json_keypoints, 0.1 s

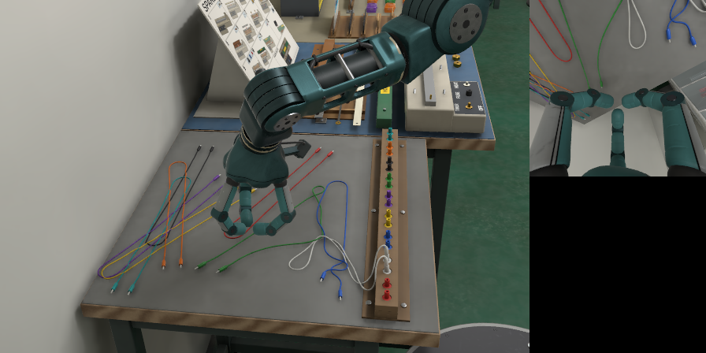R 502 224 84, 14 17 -97, -34 93 12, 15, tips 0 -16 137, 13 8 137, -14 8 137. Base. Camera 321 978 677, 16 -83 -54, -99 -16 -6
{"arm": {"points": [484.5, 203.2, 201.4, 507.5, 207.9, 82.4, 495.7, 240.3, 86.5], "thumb": [0.0, -15.6, 136.8], "index": [13.4, 7.8, 136.6], "middle": [-13.7, 7.9, 136.9]}, "base": [0.0, 0.0, 0.000]}

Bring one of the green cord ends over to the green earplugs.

{"arm": {"points": [484.4, 203.2, 201.4, 507.5, 207.8, 82.4, 495.6, 240.4, 86.5], "thumb": [0.0, -15.5, 136.8], "index": [13.1, 8.1, 136.6], "middle": [-13.7, 8.1, 136.7]}, "base": [8.5, 0.0, 0.000]}
